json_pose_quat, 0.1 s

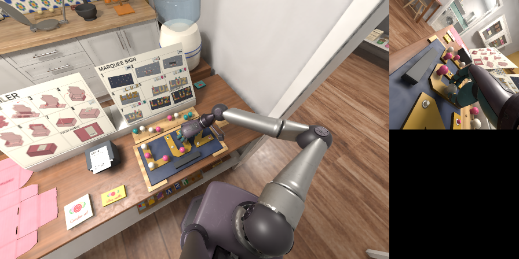R 288 379 53, -6 36 -93, -79 56 26, 18, tips 14 30 124, 24 64 126, 6 62 124, -10 43 55, -22 42 51. Base. Camera 3 183 717, 46 23 -86, 44 -90 0
{"arm": {"position": [0.288, 0.379, 0.053], "rotation": [0.055, -0.437, 0.880, 0.177], "gripper": 0.018, "thumb": [0.014, 0.030, 0.124], "index": [0.024, 0.064, 0.126], "middle": [0.006, 0.062, 0.124], "ring": [-0.010, 0.043, 0.055], "little": [-0.022, 0.042, 0.051]}, "base": [0.000, 0.000, 0.000]}

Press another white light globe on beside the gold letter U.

{"arm": {"position": [0.288, 0.379, 0.057], "rotation": [0.054, -0.438, 0.880, 0.174], "gripper": 0.003, "thumb": [0.018, 0.055, 0.115], "index": [0.022, 0.049, 0.121], "middle": [0.006, 0.051, 0.120], "ring": [-0.010, 0.044, 0.055], "little": [-0.021, 0.041, 0.051]}}
